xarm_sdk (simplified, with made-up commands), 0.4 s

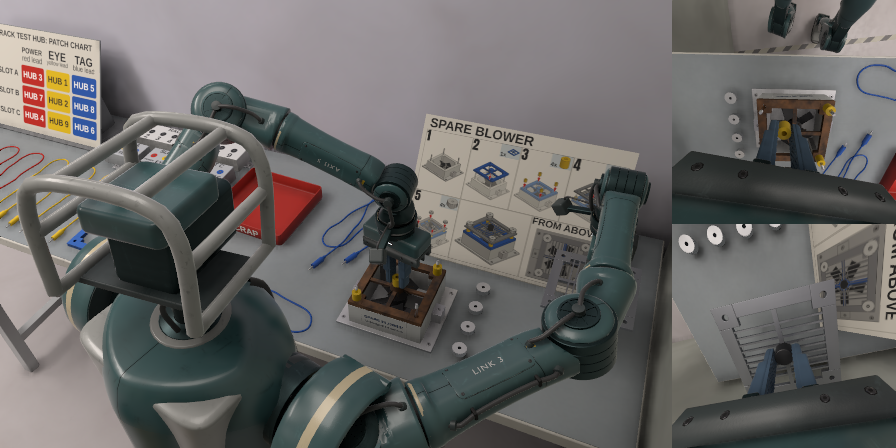R 608 -335 144, 1 1 -100, 97 22 1, 22. L 413 -50 150, 1 -1 -100, -1 100 -1, 16. Base. Camera -224 -486 968, 56 50 -66, 62 -78 -7
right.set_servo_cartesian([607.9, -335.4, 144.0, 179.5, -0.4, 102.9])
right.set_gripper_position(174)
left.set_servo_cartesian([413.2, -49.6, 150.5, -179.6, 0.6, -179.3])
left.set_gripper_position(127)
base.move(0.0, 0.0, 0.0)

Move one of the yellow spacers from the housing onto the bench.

right.set_servo_cartesian([608.0, -334.8, 145.0, 179.5, -0.4, 102.9])
right.set_gripper_position(105)
left.set_servo_cartesian([406.7, 46.9, 144.1, -179.5, 0.3, -178.5])
left.set_gripper_position(82)
base.move(-0.1, 0.0, 0.0)
